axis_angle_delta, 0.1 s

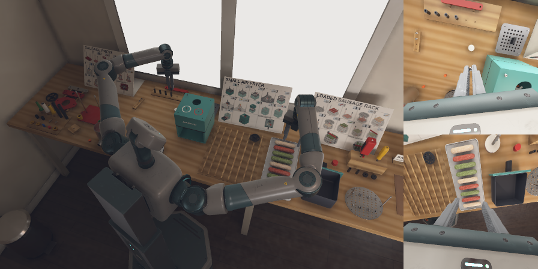R 625 -399 318, 0 0 -100, 0 -100 0, 62. L 623 401 251, -1 0 -100, 59 -81 -1, 8. Base. Camera -294 -598 1446, 48 40 -78, 61 -79 -4

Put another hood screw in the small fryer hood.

right position: 0.0 0.0 0.0
left position: 2.1 -6.8 1.8; rotation: -0.05 -0.39 -0.92 1.1; gripper: 0.0
